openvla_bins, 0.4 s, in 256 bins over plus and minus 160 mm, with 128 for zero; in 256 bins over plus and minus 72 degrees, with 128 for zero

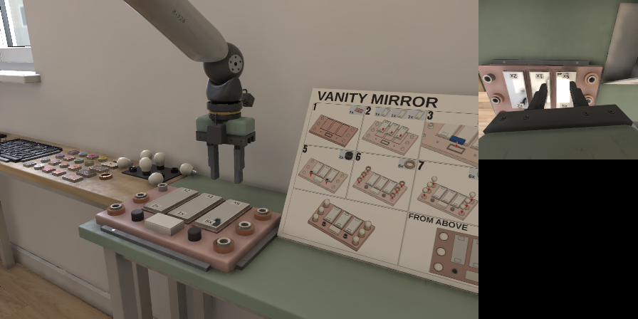R -26 32 728, 1 95 30, 90 12 -43, 45. Base. Camera 1061, -1 -95 -30

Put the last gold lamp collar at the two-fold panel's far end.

55 113 177 128 128 128 104 128 128 128
